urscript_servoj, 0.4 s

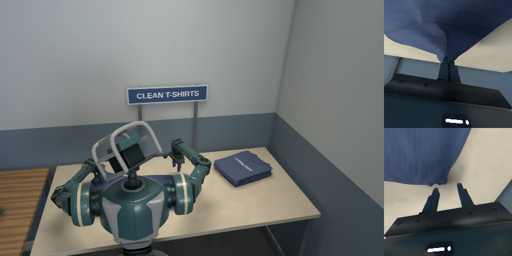R joints 78 31 -79 54 -105 79 -94, 641 -279 886, 17 0 -98, 88 45 15, 44. L joints 56 29 -53 65 40 -53 23, 704 230 862, 67 -8 -74, 13 99 0, 2. Torso joints 385. Base. Camera -985 -22 2045, 87 -19 -46, -19 -98 3
servoj([1.3627, 0.5488, -1.3822, 0.9510, -1.8302, 1.3704, -1.6375]) # right
rq_move(154) # right
servoj([0.9745, 0.4977, -0.9246, 1.1352, 0.6972, -0.9297, 0.4052]) # left
rq_move(249) # left
set_torso([0.385])
set_base([0.000, 0.000, 0.0000])

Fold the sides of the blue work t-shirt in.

servoj([1.3592, 0.5461, -1.3654, 0.9377, -1.8412, 1.3715, -1.3755]) # right
servoj([0.9744, 0.4978, -0.9246, 1.1357, 0.6963, -0.9300, 0.4061]) # left
rq_move(253) # left
